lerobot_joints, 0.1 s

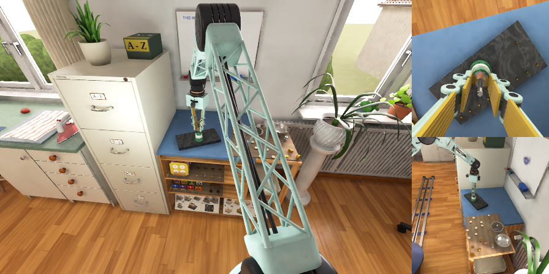R joints 20 54 78 0 49 40, 905 -318 139, -1 0 -100, 87 50 -1, 33. Torso joints 174. Base. Camera 53 164 816, 66 -42 -62, -54 -84 0
{"j1.pos": 20.0, "j2.pos": 53.6, "j3.pos": 77.5, "j4.pos": 0.0, "j5.pos": 49.4, "j6.pos": 39.9, "grip.pos": 19, "t1.pos": 174.2, "forward.pos": 0.0, "left.pos": 0.0, "turn_left.pos": 0.0}

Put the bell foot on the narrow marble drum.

{"j1.pos": 20.0, "j2.pos": 54.0, "j3.pos": 78.1, "j4.pos": 0.0, "j5.pos": 47.9, "j6.pos": 39.9, "grip.pos": 13, "t1.pos": 174.3, "forward.pos": -0.1, "left.pos": 0.0, "turn_left.pos": 0.0}
